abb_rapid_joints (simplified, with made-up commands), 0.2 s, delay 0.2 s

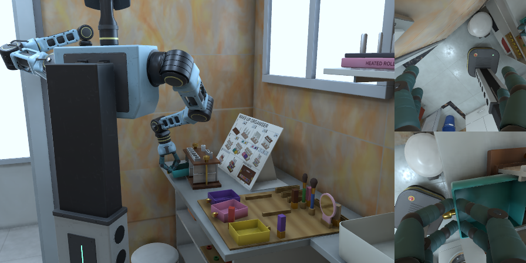R joints 55 5 -91 66 -131 81 -51, 456 -24 48, 9 -20 -98, 48 -85 22, 0, tips 18 -14 129, 19 1 128, -19 6 127, -19 -9 128. L joints 147 81 -122 122 110 -107 131, 354 336 450, 0 0 -100, 0 -100 0, 112, tips 19 66 131, 19 -66 131, -19 -66 131, -19 66 131. Torso joints 860. Base. Camera -952 -697 568, 91 35 -21, 36 -93 -1
T_ROB_R: MoveAbsJ [55.0,5.1,-91.5,65.6,-130.6,80.9,-51.1], v10, fine, tool0;
T_ROB_R: g_MoveTo 0.0;
T_ROB_R: Set_thumb [18.4,-14.4,128.7];
T_ROB_R: Set_index [18.6,0.6,127.9];
T_ROB_R: Set_middle [-18.6,5.6,127.5];
T_ROB_R: Set_ring [-18.6,-9.1,128.2];
T_ROB_L: MoveAbsJ [147.4,81.4,-122.0,122.1,110.1,-106.9,131.3], v10, fine, tool0;
T_ROB_L: g_MoveTo 111.7;
T_ROB_L: Set_thumb [18.6,66.1,131.0];
T_ROB_L: Set_index [18.6,-66.1,131.0];
T_ROB_L: Set_middle [-18.6,-66.1,131.0];
T_ROB_L: Set_ring [-18.6,66.1,131.0];
Set_torso [859.9];
Set_base [0.0,0.0,0.0];

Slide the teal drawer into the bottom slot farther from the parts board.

T_ROB_R: MoveAbsJ [54.8,6.7,-88.8,65.4,-127.4,79.2,-52.8], v60, fine, tool0;
T_ROB_R: Set_thumb [18.4,-8.4,126.7];
T_ROB_R: Set_index [17.6,-8.2,123.3];
T_ROB_R: Set_middle [-18.6,-1.8,123.8];
T_ROB_R: Set_ring [-18.6,1.7,124.0];
T_ROB_L: MoveAbsJ [147.5,81.9,-121.9,122.3,110.0,-107.2,131.2], v10, fine, tool0;
Set_base [0.0,0.1,0.0];
